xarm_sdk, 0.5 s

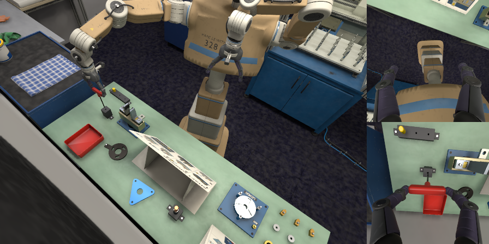R 422 -572 215, 1 0 -100, 30 95 0, 73, tips 0 -47 146, 0 43 146. L 281 38 416, 0 0 -100, 0 -100 0, 126, tips 0 75 146, 0 -74 147. Base. Camera 989 41 1004, -56 -13 -82, -31 95 6
right.set_servo_cartesian([422.4, -571.7, 215.5, 179.9, 0.4, 162.4])
right.set_gripper_position(492)
right.move_thumb(0.0, -46.8, 145.9)
right.move_index(0.0, 42.8, 146.3)
left.set_servo_cartesian([280.6, 38.4, 416.1, -179.9, 0.1, 0.0])
left.set_gripper_position(850)
left.move_thumb(0.0, 74.6, 146.0)
left.move_index(0.0, -74.1, 146.5)
base.move(0.0, 0.0, 0.0)

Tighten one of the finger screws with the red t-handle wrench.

right.set_servo_cartesian([460.0, -531.6, 265.7, 179.9, -0.1, 214.9])
right.set_gripper_position(391)
right.move_thumb(0.0, -14.0, 139.2)
right.move_index(0.0, -1.5, 132.4)
left.set_servo_cartesian([280.9, 38.4, 416.0, -179.9, 0.1, 0.0])
base.move(-0.1, 0.0, 0.0)
